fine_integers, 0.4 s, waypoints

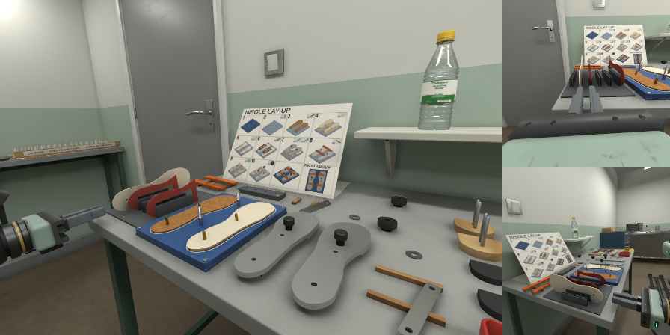R 361 594 15, 100 -1 3, -1 -100 7, 11. Base. Camera 171 -1 222, 78 58 -22, 59 -81 -3
36100,59384,1518,21516,624,22077,1125,0,0,0

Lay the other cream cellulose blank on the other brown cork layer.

40152,60795,1474,21852,-77,22576,1125,2,4,0
